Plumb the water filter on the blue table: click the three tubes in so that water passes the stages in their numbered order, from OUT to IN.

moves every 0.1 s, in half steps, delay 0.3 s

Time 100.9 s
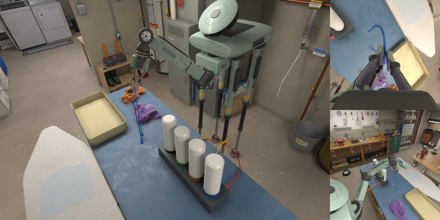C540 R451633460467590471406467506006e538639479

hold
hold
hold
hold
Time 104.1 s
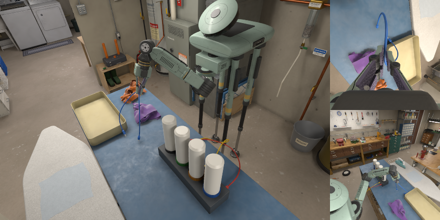C540 R452656480469593478410464476006e540650472

R556570523506504490500e552530484
R553570521504504491500e553522490
R553570521504504491500e560508499
R553570521506504490500e553518496
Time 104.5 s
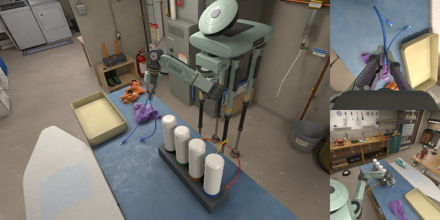C540 R464671485475595481407471477006e553655468

R551572520506504490500e542530493
R550574518506504490500
R550570516506504490500e546520500
R550572518508502490500e552508507
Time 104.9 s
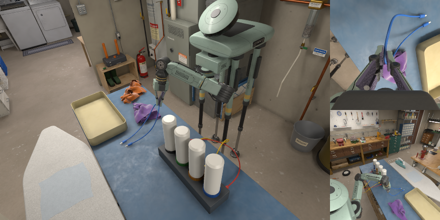C540 R476686489480597485405477479006e565659467

R550572518507502488500e545514505
R549570514507504488500e533530500
R547566513508504490500e532538498
R544560511508502490500e531532500
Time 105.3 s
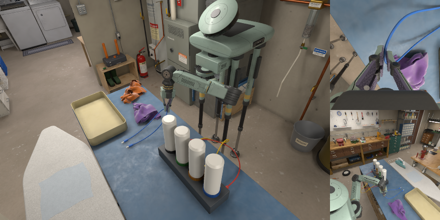C540 R487703493487599489403485481006e575664467

R538554511508502492500
R533546508506502492500
R529538507504502493500
R522530507505500495500
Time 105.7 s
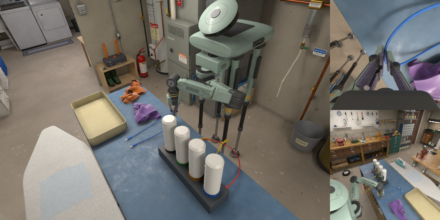C540 R497717496495600495402494482006e582671467

R516524504503500497500
R511514501501500498500
R506508500501500498500
R504504501
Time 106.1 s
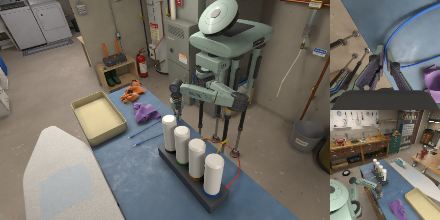C540 R502725498499600499401499483006e587677467

hold
R500500500
hold
R500500500500500500522
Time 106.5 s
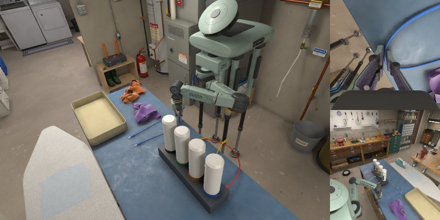C540 R504727498500600500401500483006e588678468

hold
hold
hold
hold
